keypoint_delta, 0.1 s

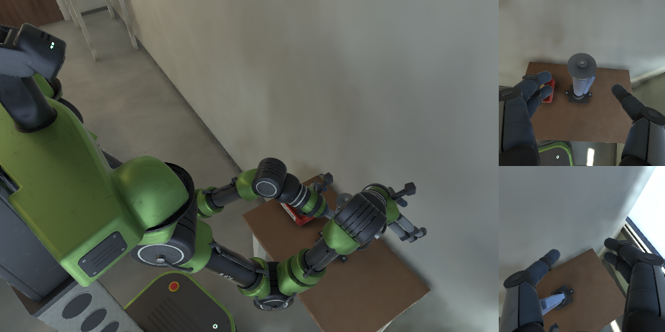R 356 703 445, 77 63 8, 11 0 -99, 66, tips 0 -42 146, 12 41 147, -12 41 147. L 203 785 543, 63 68 38, 51 0 -86, 89, tips 0 54 145, 12 -52 146, -12 -52 146. Camera 1797, -3 75 66, 100 4 0

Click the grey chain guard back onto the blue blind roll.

R500500500499500504500500495i500500500m500501500 L465476479501500496496499504t500500500i500499500m500499500
